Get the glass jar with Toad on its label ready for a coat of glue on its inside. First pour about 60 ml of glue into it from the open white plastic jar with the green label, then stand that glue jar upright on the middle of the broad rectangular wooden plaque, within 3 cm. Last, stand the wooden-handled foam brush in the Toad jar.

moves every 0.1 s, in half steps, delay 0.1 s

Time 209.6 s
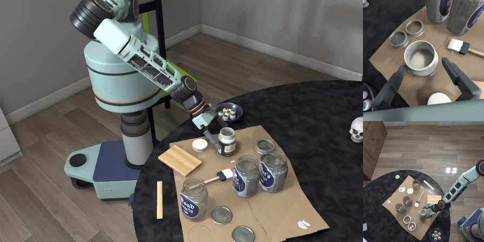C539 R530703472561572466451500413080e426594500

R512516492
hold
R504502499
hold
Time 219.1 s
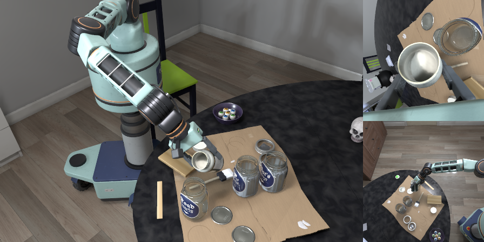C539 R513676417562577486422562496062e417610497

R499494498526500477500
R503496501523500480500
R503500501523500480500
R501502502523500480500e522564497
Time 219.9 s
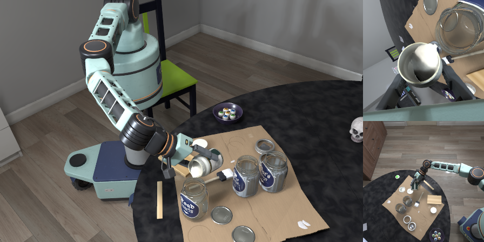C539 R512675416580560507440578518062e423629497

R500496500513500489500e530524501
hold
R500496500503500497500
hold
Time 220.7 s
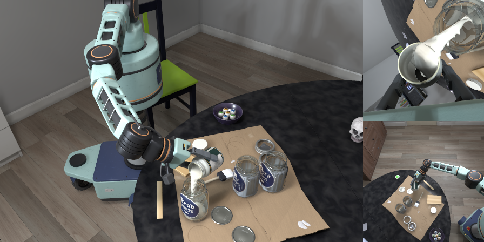C539 R513675417584553512446580525062e428633497

hold
hold
hold
hold
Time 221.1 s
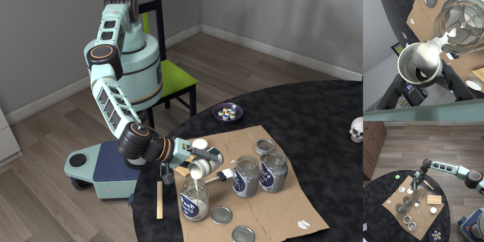C539 R513675417584553512446580525062e428633497

hold
hold
hold
hold
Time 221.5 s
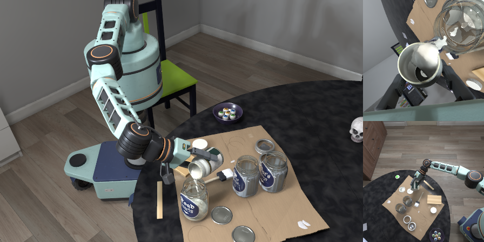C539 R513675417584553512446580525062e428633497

hold
hold
R498500501498500501500
R498500501495500504500
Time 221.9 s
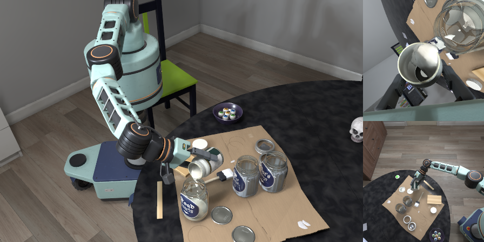C539 R513675417584553512446580525062e428633497

R498502501492500507500
R498500501487500513500
R498500501482500516500
R500496500477500518500e462476500
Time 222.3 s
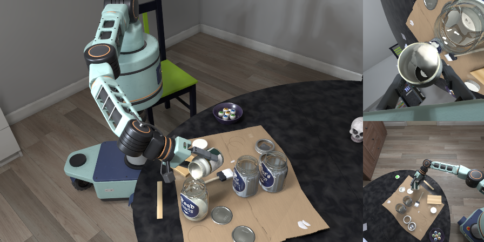C539 R513675417582556510443579521062e426632497

R500494500473500521500
R497496499473500521500
R498496501473500521500
R498498501475500521500
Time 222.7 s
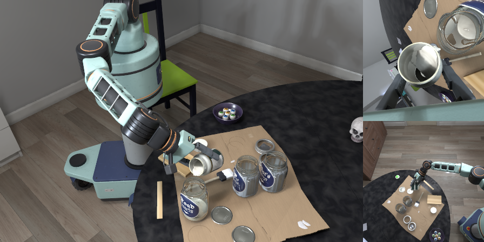C539 R513675417575567501434574510062e419627497

R501502502473500521500
R501506504474500523500
R504508507472500524500
R508512512471500527500
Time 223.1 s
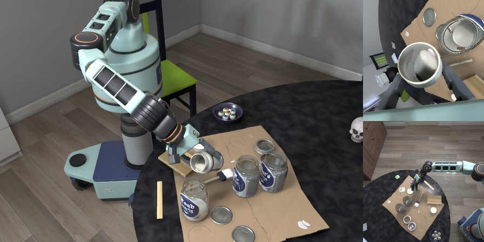C539 R513675417566575490425566499062e416620497

R511514515469500527500
R514516516467500528500e518422504
R514518516465500528500
R514518516466500530500
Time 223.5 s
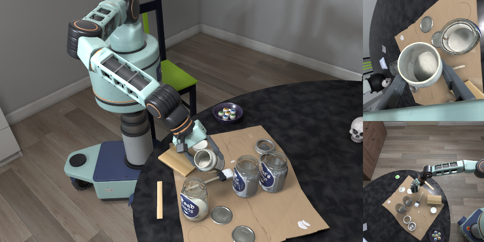C539 R514678419553581475415552488062e416610498

R509516516466500530500
R508514512466500530500
R506514511466500530500
R504512507464500531500
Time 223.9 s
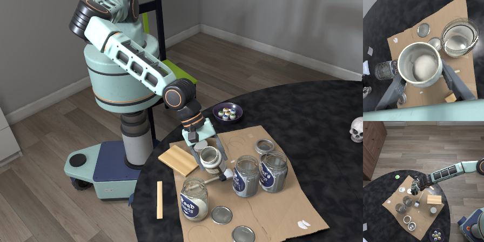C539 R517681421539582458408533479062e425595500

R504510505465500528500
R501506504467500528500
R501504502472500524500
R500502500478500518500
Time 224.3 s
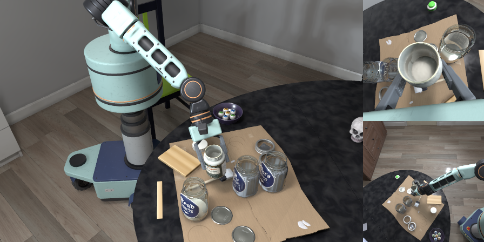C539 R517684422525577442404512474062e438585503

R499500498485500511500
R500500500492502507500
hold
R501498502498500501500
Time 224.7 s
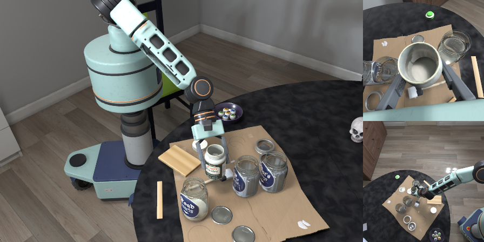C539 R517684422519572434404501473062e443584504

hold
hold
R500498500
hold
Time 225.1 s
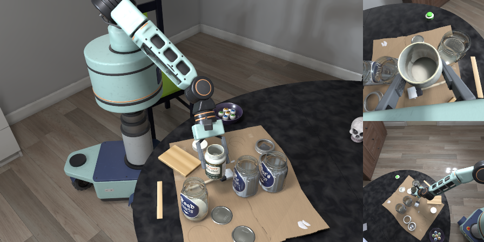C539 R517684422519572433404500473062e443584504

hold
R498498501
R496500499
hold
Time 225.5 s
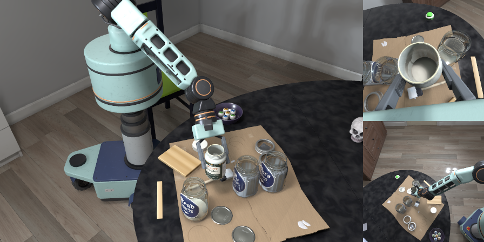C539 R517684422519572433404500473062e443584504

hold
R498498501
hold
hold
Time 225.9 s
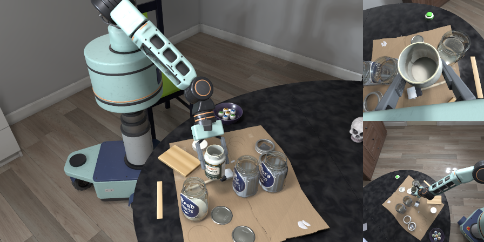C539 R517685422519572433404500473062e443584504

hold
hold
hold
hold
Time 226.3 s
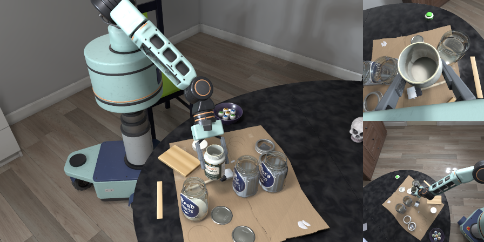C539 R517684422519572433404500473062e443584504

R493500511500496500500
R484504522500492500500
R468512542500484500500
R455518561500476500500
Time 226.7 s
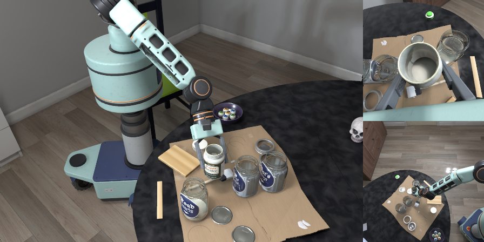C539 R516685423520572433404500472062e441583504

R442524580500468500500e399488502
R432528594500464500500
R425532603500462500500
R425534605500460500500
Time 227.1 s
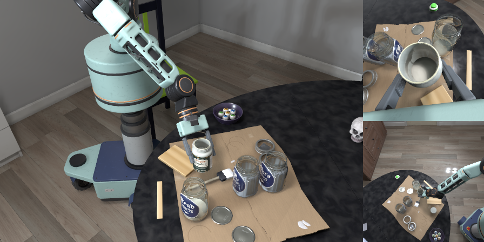C539 R507688435530572437410500457062e427581505

R432534599500462500500
R438538588502466499500
R453544568502474499500
R467548547500482500500
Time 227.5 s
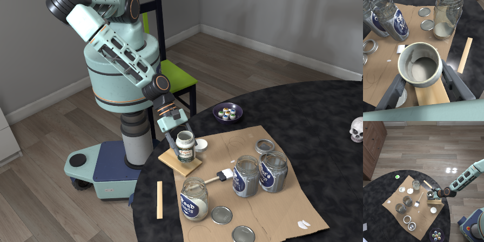C539 R493696454544572446423500436062e402585507

R483544525500490500500
R491538511
R497526503
R498516501
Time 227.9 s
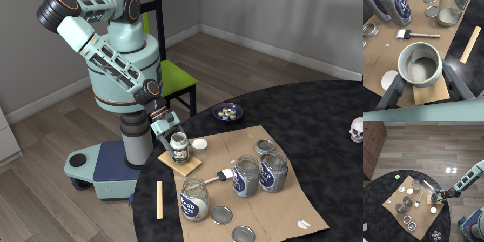C539 R490702458547572449427500432062e398591506

hold
hold
hold
hold
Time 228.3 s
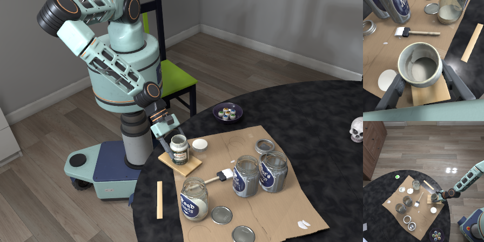C539 R490704458547572449427500432062e398593505

hold
hold
hold
R500502500500500500518
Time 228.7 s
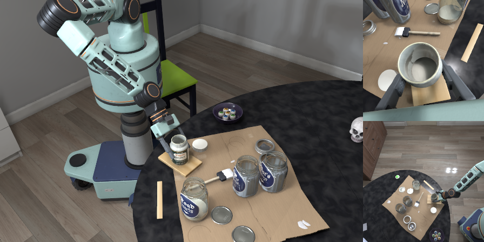C539 R490704458547572449427500432062e398593505

hold
hold
hold
R500498500
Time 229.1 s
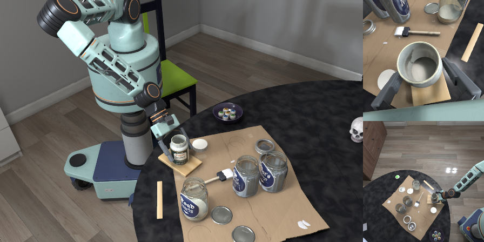C539 R490705458547572449427500432080e398594505

R498492501
R496482501
R496464506
R494446506
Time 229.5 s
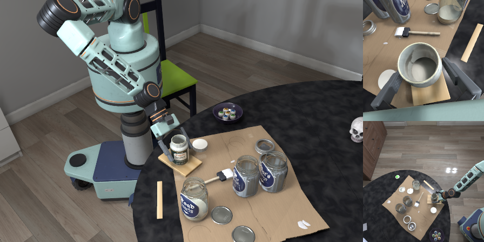C539 R490704458547572449427500432080e397593506

R494426506500496500500
R492414503500492500460
R496412495499482503460
R503420484499472503460
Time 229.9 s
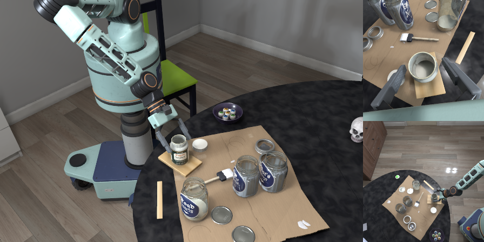C539 R489693459548572450428499430080e397582510

R509438470497460505500
R513458456497450505500
R517480448496442506460
R517496444494438506481
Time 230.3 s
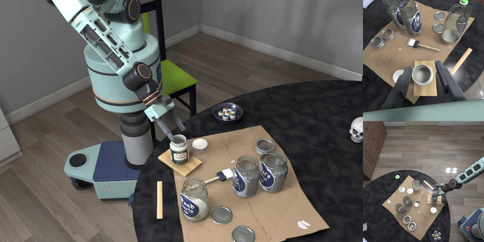C539 R490681455556573460444497417040e400570515

R517514444494436506500
R515526444494436506500
R515540444496436506500
R513552445496436506500
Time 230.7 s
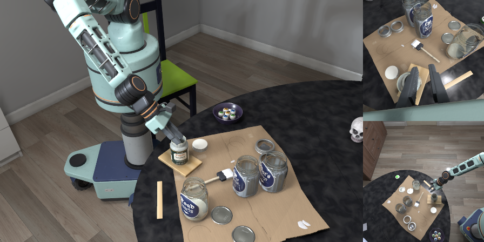C539 R493682445564574480478492403021e404577510

R511566446494438508500
R511576446494440508500e561630450
R510576453496446506500
R505572458496454506500
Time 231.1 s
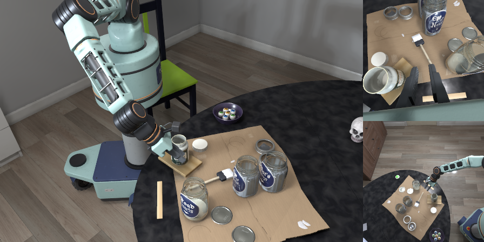C539 R496694434564577505520489403021e416602499

R503556470497466503500
R503540478497476503500
R502524487499486503500
hold
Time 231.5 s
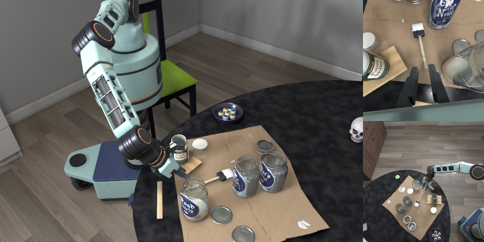C539 R497703430561578516539488409021e423614497

hold
hold
R501506502
R505516503
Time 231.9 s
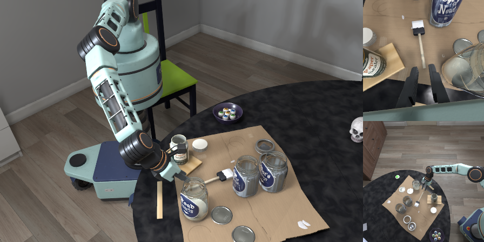C539 R497705429560578517542488410021e426617496

R510530505
R516542505
R523548507
R526550508
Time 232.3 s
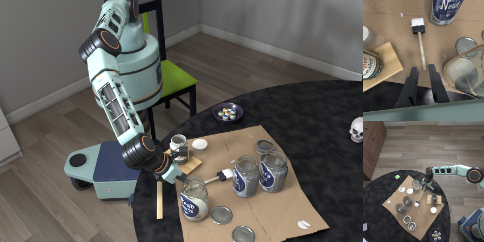C539 R498709429560578517542488410021e427620496

R526544508
R521532506
R514520504
R509510503
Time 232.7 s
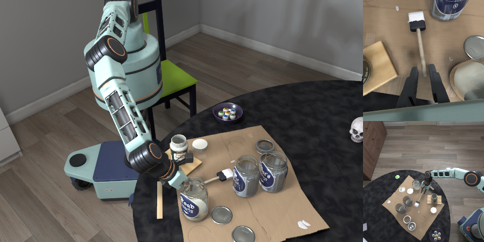C539 R502717431560578517542488410021e431626496

R504504501
hold
R502500499500500500480
hold
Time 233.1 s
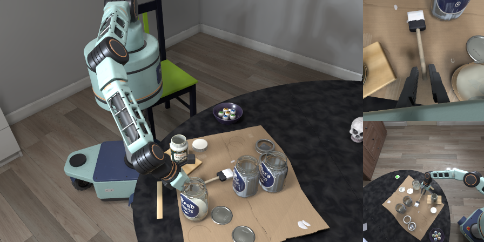C539 R503718431560578517542488410021e432627496

hold
hold
hold
hold
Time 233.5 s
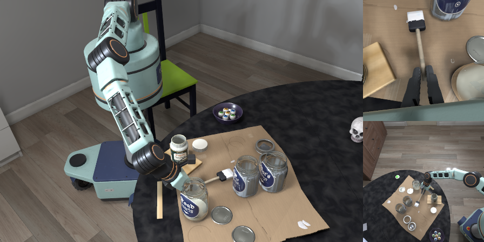C539 R504718431560578517542488410008e432627496

hold
R498500501
hold
hold
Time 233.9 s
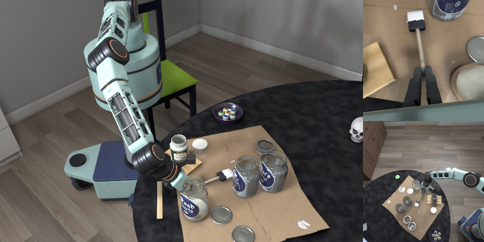C539 R504718431560578517542488410008e432627496

hold
R498492501
R496484499
R489468497498498501500
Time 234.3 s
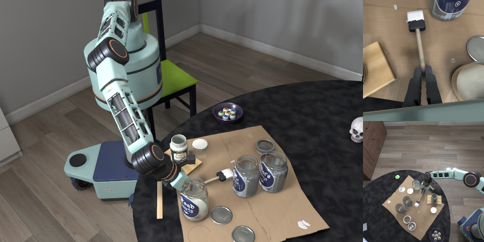C539 R504718431560578517542488410008e432627496

R484454495
R482432491493494504500
R481416487488490508500
R482400483480484515500e497406505
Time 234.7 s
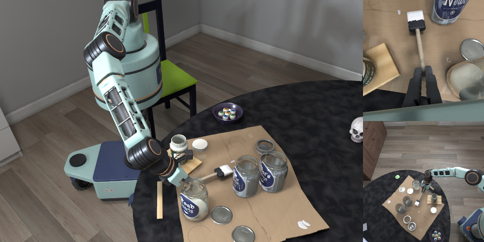C539 R501711430559579517543487410008e430621496

R482392478475480521500e504402511
R487384475468474525500
R493380473463470529500
R496380470460468532500
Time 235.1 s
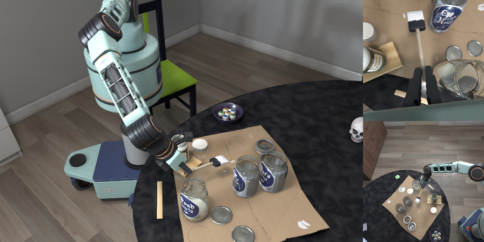C539 R499693426549586511554480418008e430605498

R497384465458468533500
R496394461458468533500
R497402459458468533500
R498412456458468533500e537442530
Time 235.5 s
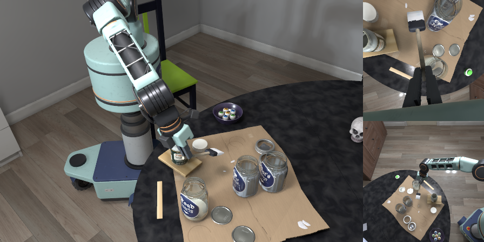C539 R498674421531595496572474436008e437587502

R499418454456468533500
R498426450456468533500
R500428449456468533500
R501436447458468531500
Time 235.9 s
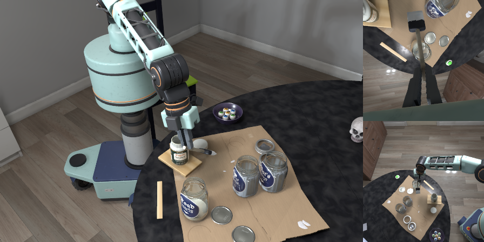C539 R498660413516596476588475458008e444578507

R505444446456466532500
R503458444458468531500
R507468445459468530500
R506480449465474526500
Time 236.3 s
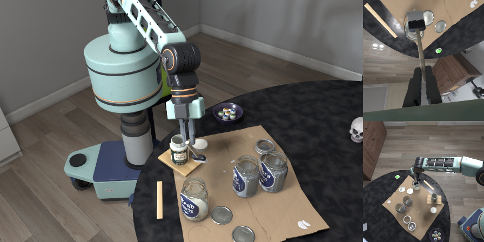C539 R498650404505589454597485482008e450573511

R505490456470478523500
R504496467477484518500
R503498478485488511500
R503500489492494507500
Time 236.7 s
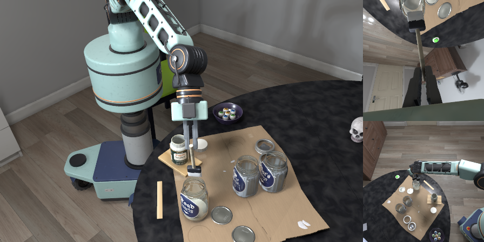C539 R499647396501579439600497498008e454573512

hold
hold
R500498500
hold
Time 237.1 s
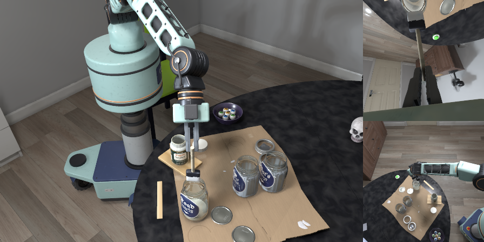C539 R500647394500577436600500500008e456574512

hold
hold
hold
hold
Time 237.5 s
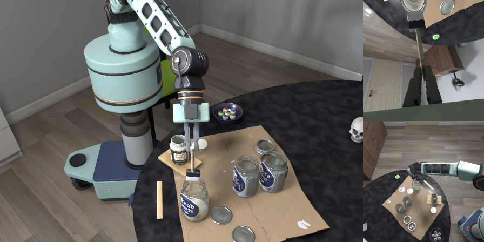C539 R500647394500577436600500500008e456574512

hold
hold
hold
hold
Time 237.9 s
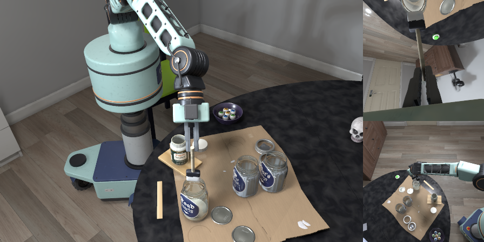C539 R500647394500577436600500500008e456574512

hold
hold
hold
hold
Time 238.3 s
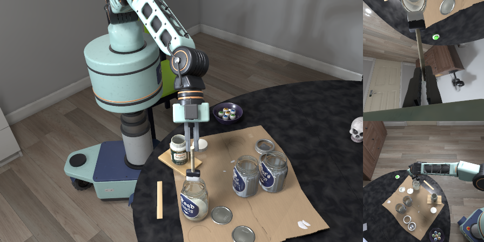C539 R500647394500577436600500500008e456574512

hold
hold
R500500500
R501506502
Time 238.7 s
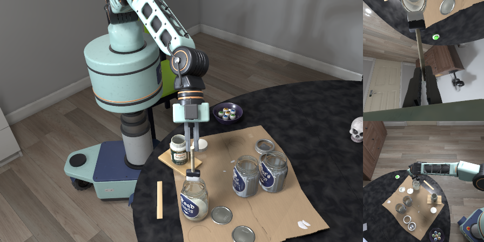C539 R500647394500577436600500500008e456574512

R499516504
R499532509e497504497
R499548511
R498564513
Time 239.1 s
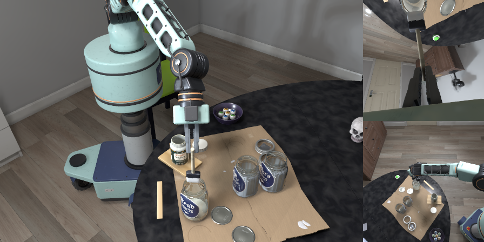C539 R500649395500577436600500500008e456574512

R501574515
R499580517
R499580517
R497580511
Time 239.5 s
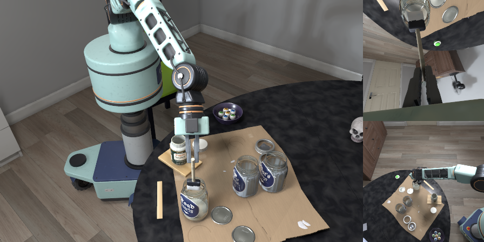C539 R500661397500577436600500500008e458577511

R500576506
R500568500
R499560496
R500546494
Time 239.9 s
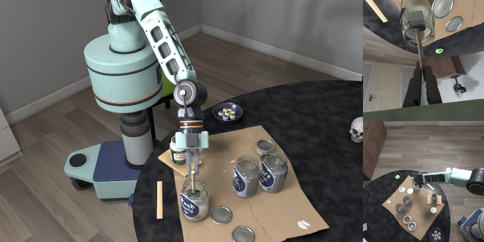C539 R499675398500577436600500500008e461582510

R500536494
R500524494
R499516496
hold
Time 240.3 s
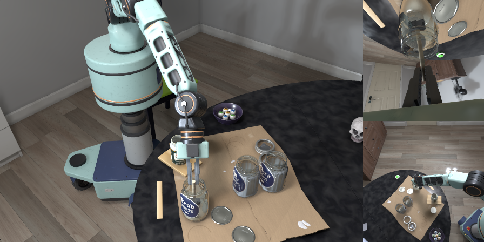C539 R500682397500577436600500500008e463587508

hold
hold
hold
R500500500500500500524
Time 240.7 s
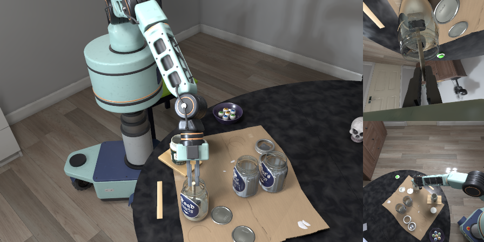C539 R500683397500577436600500500008e463588508

hold
hold
hold
hold
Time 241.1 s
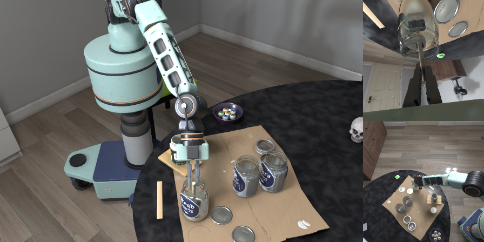C539 R500683397500577436600500500008e463588508

hold
R499496503
R499490504e494490502
R499482511e494478506
